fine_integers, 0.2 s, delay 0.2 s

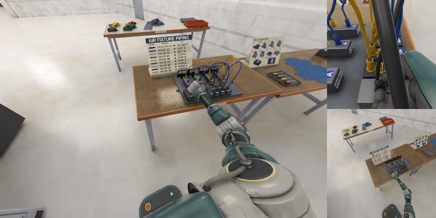R 608 -575 912, 57 -31 -76, -43 -90 4, 3, tips 18 34 106, 19 59 108, 6 45 63, -10 42 56, -20 38 54. Base. Head -23 50. Camera 117 -30 1485, 59 -25 -77, -39 -92 0
60798,-57468,91243,27195,-5908,9760,263,1829,3421,10565,1864,5883,10812,629,4485,6259,-1042,4245,5641,-2045,3784,5358,0,0,0,-3982,8805

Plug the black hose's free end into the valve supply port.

60834,-57341,89397,27356,-5962,9568,0,2081,5842,9004,2323,3449,8995,631,4490,6257,-1025,4239,5602,-2116,3779,5467,11,-5,3,-3969,8781
